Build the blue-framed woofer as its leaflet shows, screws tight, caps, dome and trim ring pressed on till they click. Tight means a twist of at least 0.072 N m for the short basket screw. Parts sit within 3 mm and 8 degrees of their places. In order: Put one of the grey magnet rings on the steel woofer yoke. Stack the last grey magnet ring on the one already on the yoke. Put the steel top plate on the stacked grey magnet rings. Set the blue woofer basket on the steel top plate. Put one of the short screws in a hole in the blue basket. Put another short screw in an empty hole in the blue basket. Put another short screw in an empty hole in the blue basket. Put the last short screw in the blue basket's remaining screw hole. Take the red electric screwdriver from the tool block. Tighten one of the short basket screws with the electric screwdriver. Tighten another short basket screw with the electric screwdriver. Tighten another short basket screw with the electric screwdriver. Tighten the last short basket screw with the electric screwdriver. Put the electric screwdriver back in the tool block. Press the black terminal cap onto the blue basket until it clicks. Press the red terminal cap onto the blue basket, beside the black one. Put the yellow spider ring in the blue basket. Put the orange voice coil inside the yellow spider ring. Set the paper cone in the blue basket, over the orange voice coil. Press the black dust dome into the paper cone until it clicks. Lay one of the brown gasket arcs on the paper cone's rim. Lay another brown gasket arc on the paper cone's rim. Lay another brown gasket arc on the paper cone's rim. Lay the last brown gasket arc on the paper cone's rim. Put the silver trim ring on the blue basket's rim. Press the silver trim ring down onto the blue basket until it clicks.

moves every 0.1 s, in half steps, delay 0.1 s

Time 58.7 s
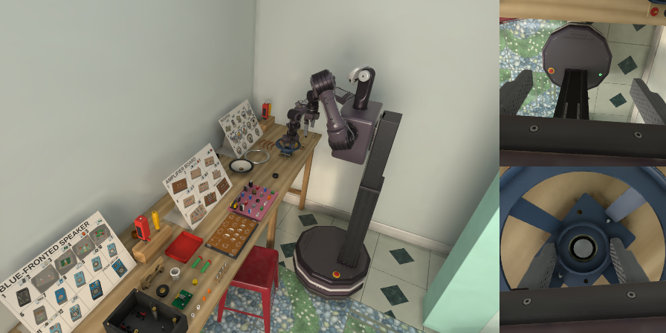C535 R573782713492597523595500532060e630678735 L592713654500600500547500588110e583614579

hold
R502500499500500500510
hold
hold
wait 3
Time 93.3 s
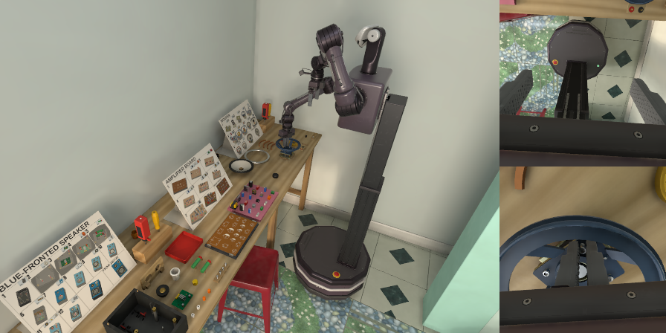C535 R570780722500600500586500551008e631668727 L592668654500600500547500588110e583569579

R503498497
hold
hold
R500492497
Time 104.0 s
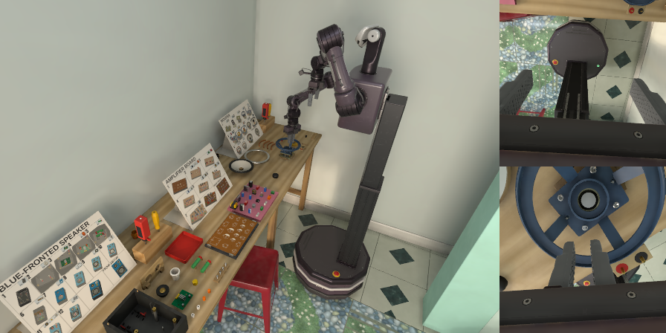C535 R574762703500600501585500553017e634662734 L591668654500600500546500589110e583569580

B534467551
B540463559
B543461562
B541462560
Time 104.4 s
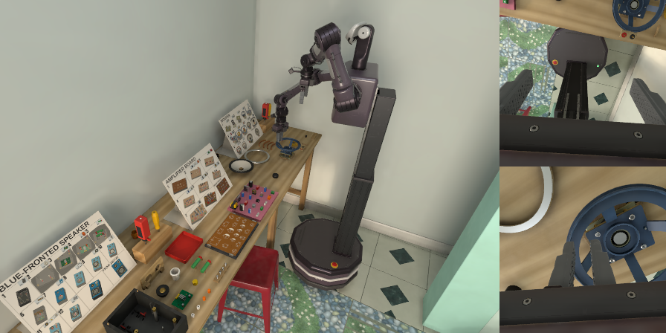C535 R553763710500600500575500566017e610662747 L577668664500600500531500595110e582569588

B536466554
B528473543
B518483528
B508493512
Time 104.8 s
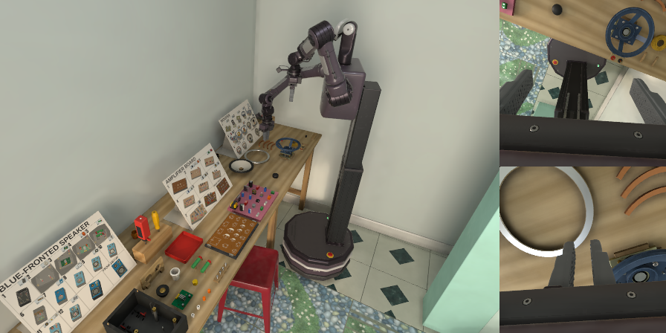C535 R532763712500600500565500576017e581662759 L563668671500600500516500599110e580569595

hold
hold
hold
hold
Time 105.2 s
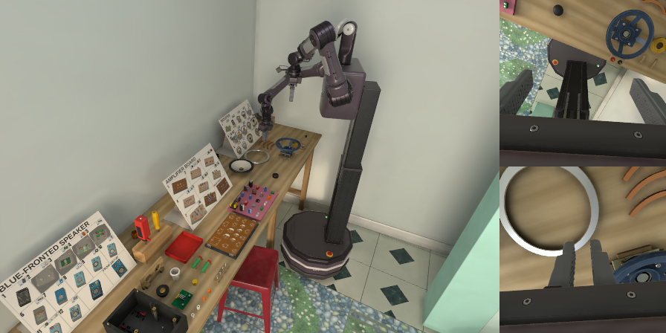C535 R532762711500600501564500577017e577662760 L564668669500600500515500599110e580569596

hold
hold
hold
hold
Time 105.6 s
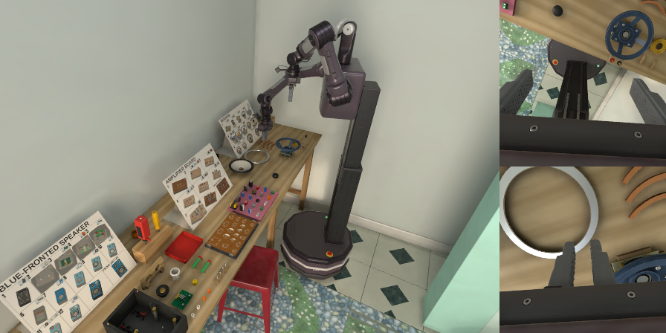C535 R531763712500600500564500577017e577662760 L562668670500600500515500599110e579569597

hold
R504482533500498500500
R503466570500496500500
R505458587500494500500
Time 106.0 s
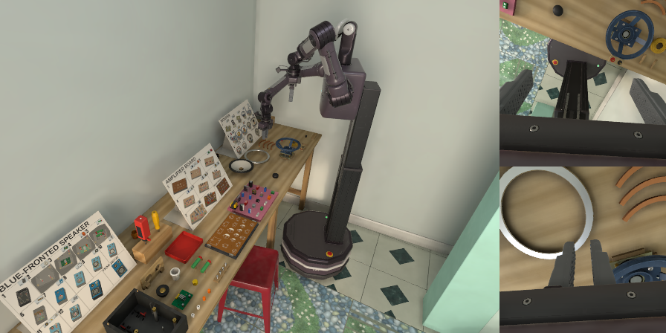C535 R532760716500600501563499578017e579661762 L563668670500600500515500599110e579569597

R507458590500494500500
R507458590500494500500
R507456587500494500500
R507456587500494500500
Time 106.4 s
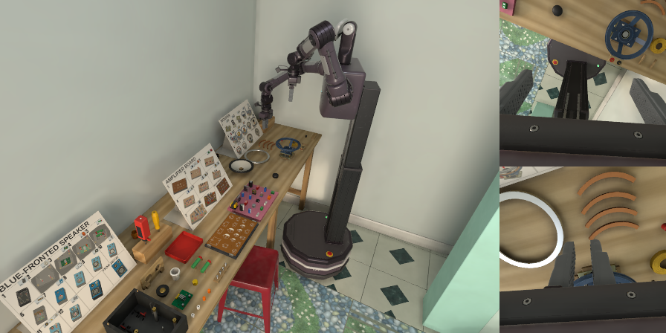C535 R533751737500600500559500581017e588654772 L563668670500600500515500599110e579569597

R505456587500494500500
R506456589500494500500
R506458589500494500500
R506458589502494499500
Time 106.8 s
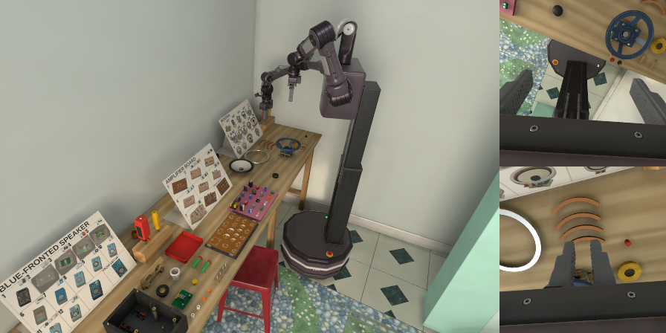C535 R533742757500600500555500583017e598648779 L563668670500600500515500599110e579569597

R506456589502494499500
R507456587500494500500e518478509
R507456587501494502500e512474508
R507456587501494502500e505476506
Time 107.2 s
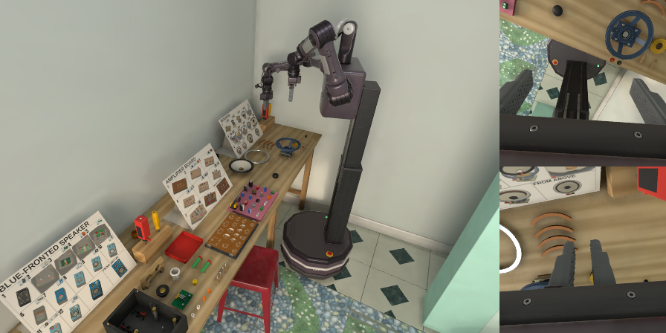C535 R534732777500600500551500586017e604643782 L563668670500600500515500599110e579569597

R506458589500494500500e498472501
R506462589500494500500e487466497 Le497502505
R506470589502494499500e479468494
R505498571503494500500e475480492
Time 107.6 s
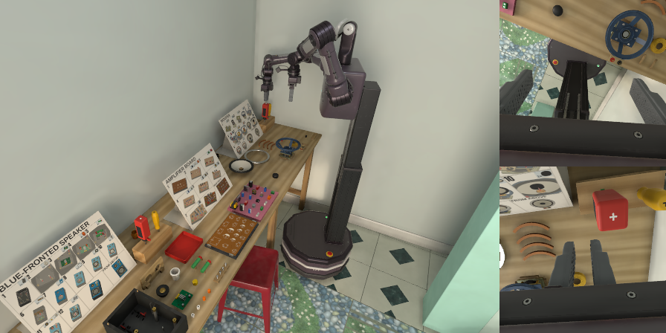C535 R535724797500600499547501588017e605636783 L563668670500600500515500599110e579569597

R504524551
R504524527
R504508505500498500500
R502498496
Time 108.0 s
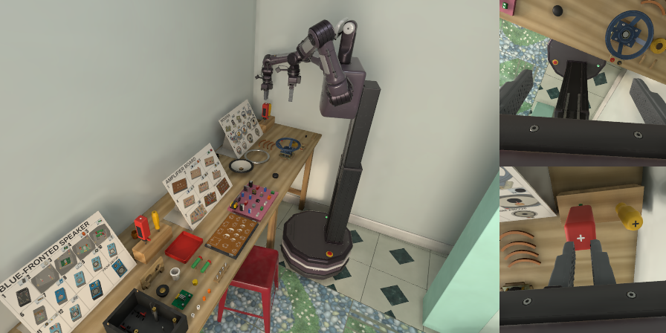C535 R535728807500600500545500589017e602635782 L563668670500600500515500599110e579568597

hold
R505498496502502499540
R503504495500502500540
R503510495500500500540
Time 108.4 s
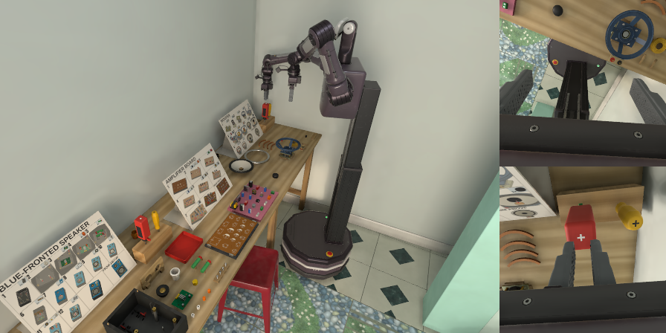C535 R536728807500600500545500589017e601635782 L563668670500600500515500599110e579568597

R503512495500500500540
R503512495501500502540
R503510495501500502538
R503510495
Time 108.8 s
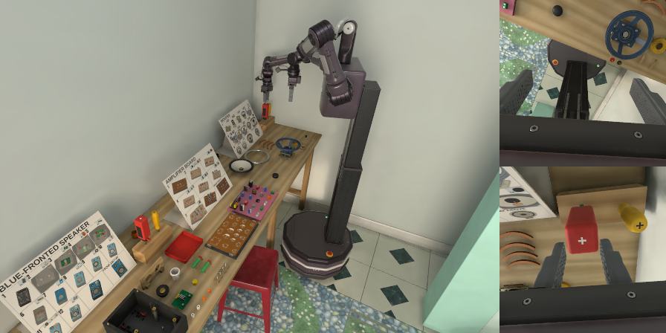C535 R536731807500600500545500589045e602636782 L563668670500600500515500599110e579568597

R502510496
R502512496
R502522496
R502536496
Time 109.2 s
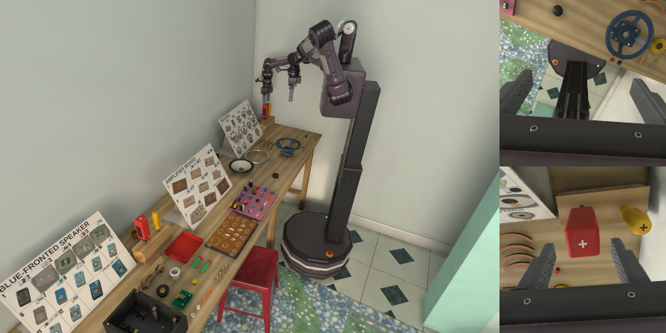C535 R536734806500600500545500589062e601637781 L563668670500600500515500599110e579568597

R503564497
R503586497503498500500
R503580497
R502558499
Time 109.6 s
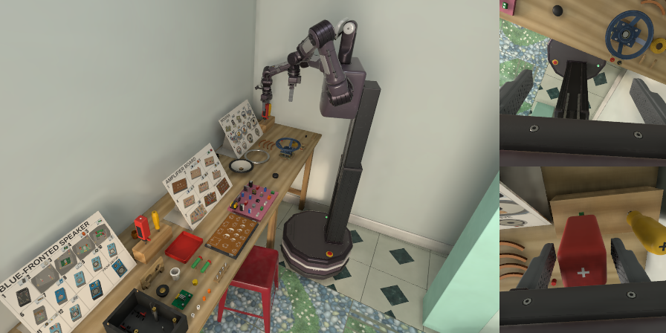C535 R536750806500600501544499590062e597643779 L563668670500600500515500599110e579568597

R503530497
hold
hold
hold
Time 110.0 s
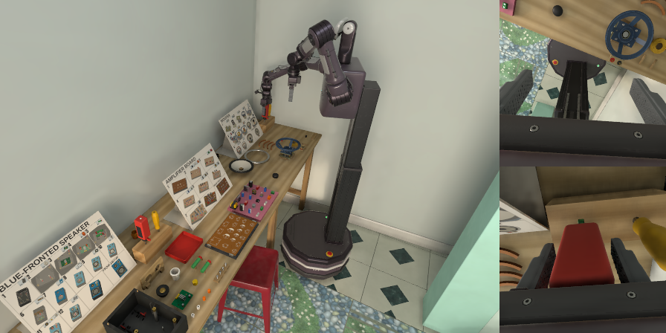C535 R536756806500600501544499590062e594647777 L563668670500600500515500599110e579568597

R502496496500500500468
hold
hold
R503498497
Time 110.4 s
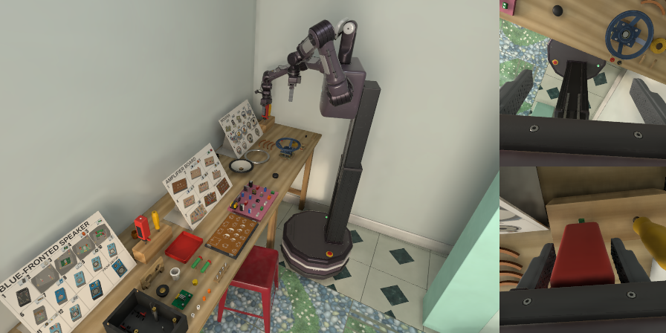C535 R536756806500600501544499590055e594647777 L563668670500600500515500599110e579568597

hold
hold
R503494497
R503474497
R503452497
